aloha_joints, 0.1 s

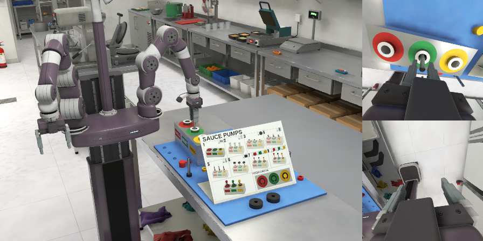R joints 22 8 3 116 0 54 -22, 359 -312 345, 0 0 -100, 0 -100 0, 94. L joints 95 0 33 126 0 21 -7, 39 438 205, 0 1 -100, 100 -3 0, 29. Torso joints 874. Base. Camera 1902 -415 1023, -86 36 -37, 40 92 -4
[1.656, 0.006, 0.572, 2.191, -0.001, 0.362, -0.118, 0.31, 0.391, 0.138, 0.050, 2.021, 0.000, 0.934, -0.391, 1.00, 0.874, 0.000, 0.000, 0.000]

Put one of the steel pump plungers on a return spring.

[1.652, -0.027, 0.543, 2.204, -0.002, 0.412, -0.113, 0.37, 0.392, 0.138, 0.050, 2.020, 0.000, 0.934, -0.392, 1.00, 0.874, 0.000, 0.000, 0.000]
